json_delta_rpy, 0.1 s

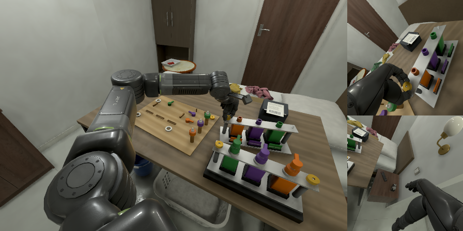R 364 -335 1191, 0 0 -100, 100 0 0, 96, tips 15 -12 123, 21 106 124, 4 106 125, -13 107 122, -28 104 102. L 558 352 968, 0 0 -100, -99 -11 0, 19, tips 14 -29 124, 24 -63 125, 6 -62 125, -10 -40 62, -21 -40 56. Base. Head 54 37. Camera 62 70 1395, 44 65 -62, 81 -59 -3

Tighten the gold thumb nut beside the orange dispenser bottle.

{"left": {"position": {"x": -0.3, "y": -0.8, "z": 0.0}, "rotation": {"roll": 0.0, "pitch": 0.1, "yaw": -4.1}, "grip": 0.04, "ring": {"ring_x": 0.0, "ring_y": 0.0, "ring_z": -1.6}, "little": {"little_x": -0.4, "little_y": 0.1, "little_z": -1.6}}}
